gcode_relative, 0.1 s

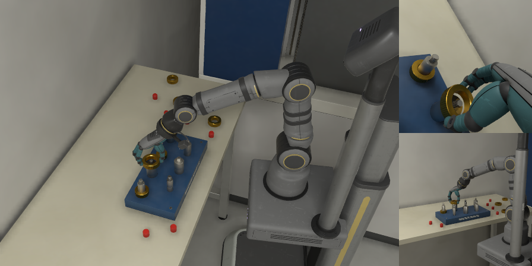R 491 92 100, 0 0 -100, 98 21 0, 46, tips 13 8 104, 21 67 105, 5 67 105. Base. Camera 254 1010 1118, 7 -72 -69, -99 -12 2

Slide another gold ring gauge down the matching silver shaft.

G91 G1 X-1.0 Y-0.3 Z-2.1 A0.0 B0.0 C0.0 S31.6
